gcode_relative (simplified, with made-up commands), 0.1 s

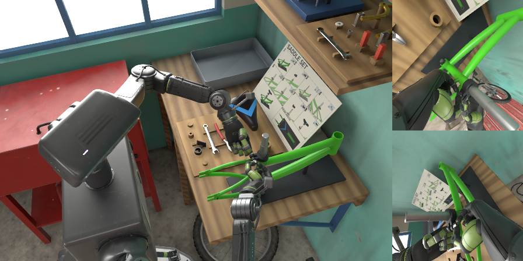R 477 112 988, 10 99 -7, 82 -12 -57, 3, tips 17 33 106, 18 58 108, 7 43 74, -10 40 65, -21 39 59. L 474 139 989, 1 -99 -11, -33 -11 94, 2, tips 18 -34 106, 18 -57 108, 6 -44 68, -10 -42 60, -22 -40 55. Base. Camera 153 -462 1898, 14 64 -75, 96 -28 -5

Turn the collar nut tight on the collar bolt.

T1 G91 G1 X-0.7 Y0.5 Z1.0 A-0.1 B11.6 C-0.4 S0.0
T1 M100 (thumb) -0.1 2.9 -0.6
T1 M100 (index) 0.1 -1.6 -0.3
T2 G91 G1 X0.0 Y0.0 Z0.0 A0.0 B0.0 C0.0 S0.0
